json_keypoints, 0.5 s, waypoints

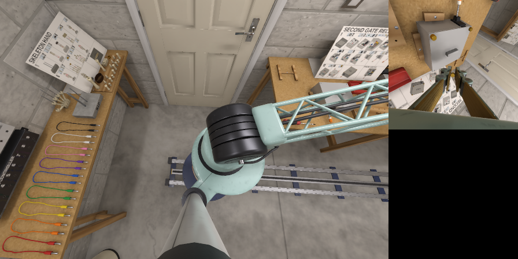R -302 -869 987, 86 -5 -51, 46 52 72, 12. Base. Head -45 69. Camera 19 170 1627, 26 -26 -93, -71 -71 0
{"arm": {"points": [-405.0, -862.3, 1048.4, -309.2, -877.1, 975.7, -294.5, -860.3, 998.8]}, "base": [0.0, 0.0, 0.000], "head": [-0.787, 1.199]}

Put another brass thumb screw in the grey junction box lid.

{"arm": {"points": [-369.3, -912.7, 1067.7, -287.8, -910.4, 979.0, -281.8, -893.2, 987.3]}, "base": [-0.1, 0.0, 0.000]}
